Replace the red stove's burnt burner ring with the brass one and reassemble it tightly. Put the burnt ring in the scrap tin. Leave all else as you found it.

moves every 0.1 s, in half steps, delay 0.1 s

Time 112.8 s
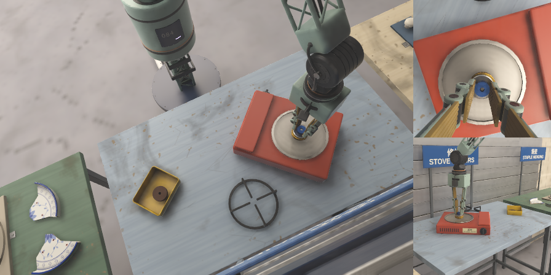C566 R551706342500600500429500571030e494543409

hold
hold
hold
R492480491497486498500
R479464481492470494486
R463468469486454492500
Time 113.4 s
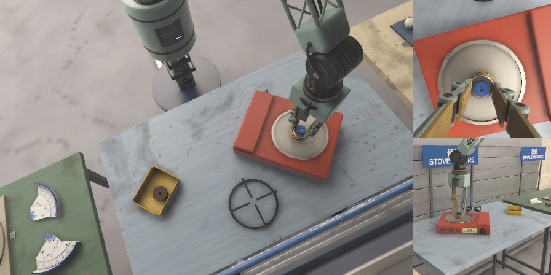C566 R550704341501600499424502565042e491539410

R453490459483442492500
R448502453481436495500
R447502451480434497500
R450504454477434500500
R450508454475438503500
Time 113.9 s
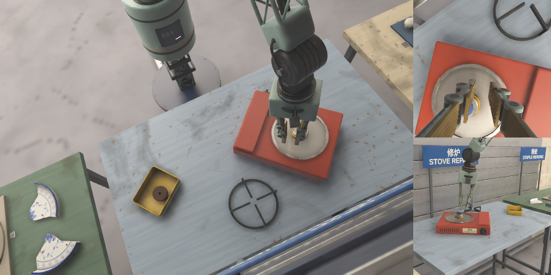C566 R537701330512598486402513513028e480533408

R453508456475440506500
R453508456474442508500
R453508456474444508500
R449508455472460506500
R445510453470480500500
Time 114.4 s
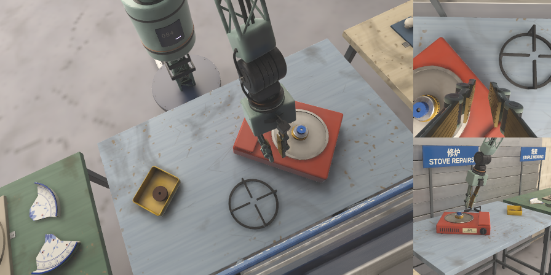C566 R524704318518594471409505458028e471531404

R447512451470496492500
R443514449471506488500
R441516449473510486500
R438518450473510489500
R449526455476508492500
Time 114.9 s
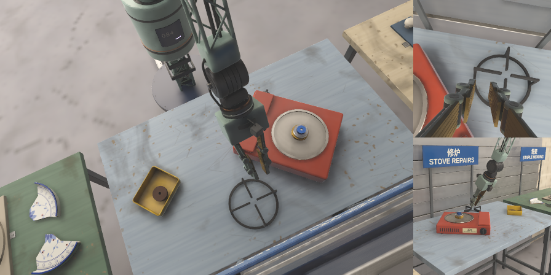C566 R509707304525582449410501457028e463535397

R459530461480508493500
R475520476488506496500
R492508494
hold
hold
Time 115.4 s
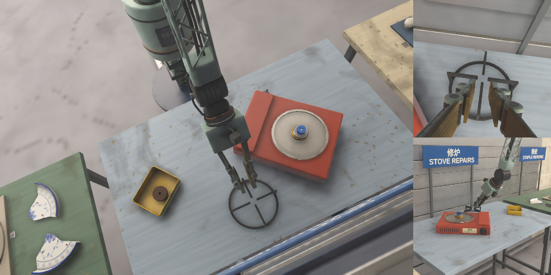C566 R502712298527574439408500460028e462540392

R509520482
R516536467
R512546471
R503534492498500499500
R500520500
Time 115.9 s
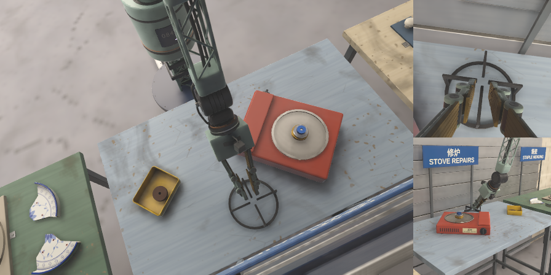C566 R504719293526575439408500460028e464547386

hold
hold
R499500502500500500472
hold
R500500500
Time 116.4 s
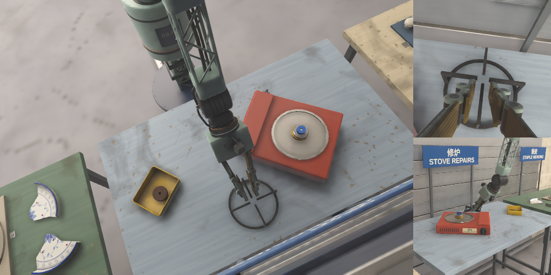C566 R504721293527574438408500460028e464549386

hold
hold
hold
hold
hold
R502470501
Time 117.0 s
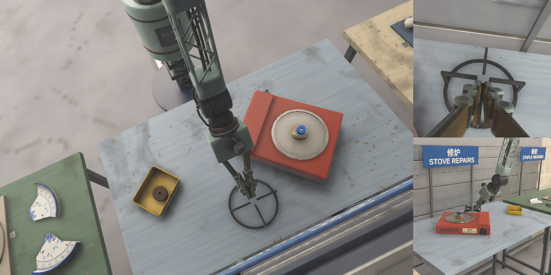C566 R504721293527574438408500460005e464549386

R507438508
R518412526502500501500
R531410542
R548422559
R558438572500500500500
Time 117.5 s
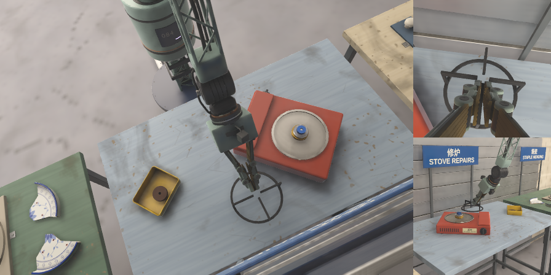C566 R509703299526575439408500461005e465532400

R565456583
R567466587
R569474588503500500500
R569478588
R570476589
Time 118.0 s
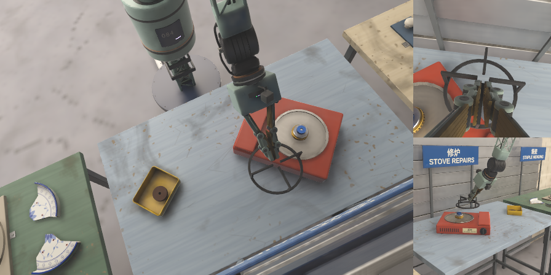C566 R526692322525575439408500462005e476522418

R571478588
R570486589
R567496587
R556524571
R541552549503498500500
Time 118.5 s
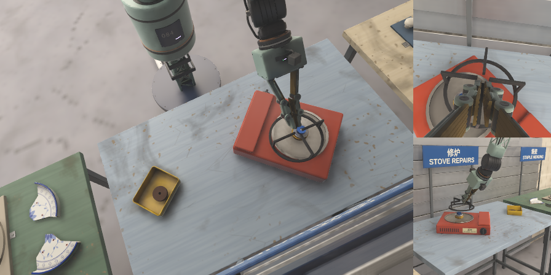C566 R544689345525575439408500462005e489520433

R522558524503498500500
R507542508
R499522502
hold
hold
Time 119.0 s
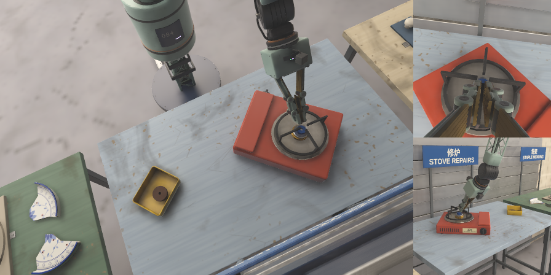C566 R548700350525576440408500461005e495526430

hold
R498504499497500498500
R497508500495500496500
R497514500
R499518502
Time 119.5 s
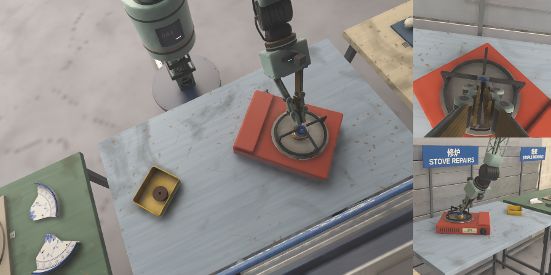C566 R548702350527575439408501461005e496528429

R499512502
hold
hold
hold
R500502500500500500516
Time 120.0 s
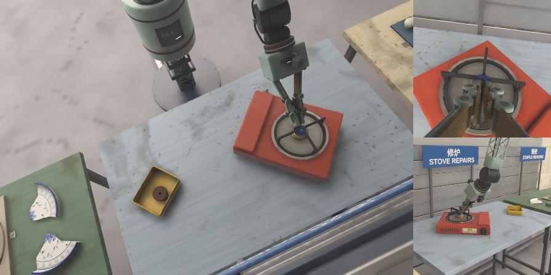C566 R548704350527575439408501461005e497529428

hold
R500500500
hold
hold
hold
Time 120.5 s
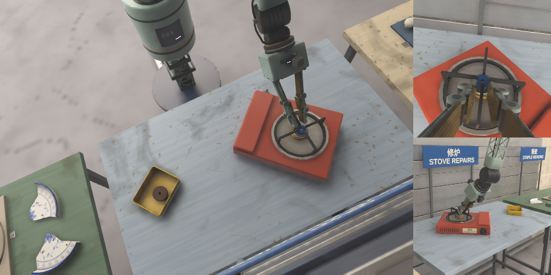C566 R548704350527575439408501461022e497529428

R495468509500500500540
R491432521500500500540
R485406536500500500540
R483404542500500500540
R483412542502502501540
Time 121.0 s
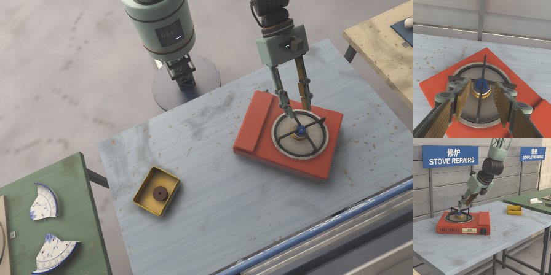C566 R545687357527574439408501461062e487515440

R485426536502502501528
R493460520
hold
hold
hold
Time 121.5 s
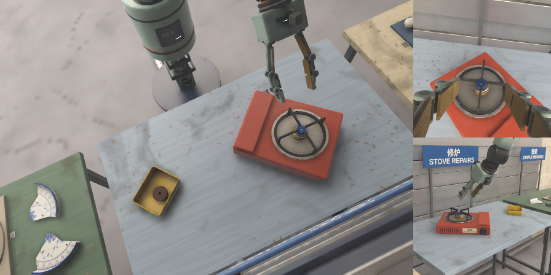C566 R543676361526575439408501461090e481508448

hold
hold
hold
hold
hold
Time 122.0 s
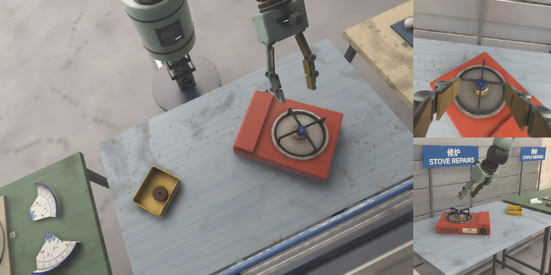C566 R543676362526575439408501461090e481508448

hold
hold
hold
hold
hold
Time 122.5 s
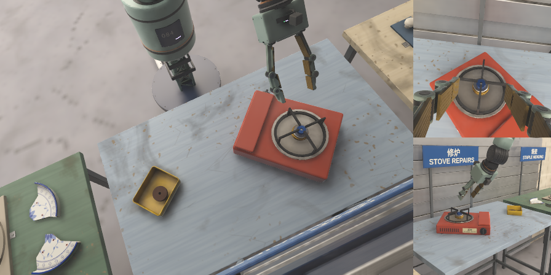C566 R543676362526575439408501461090e481508448

done
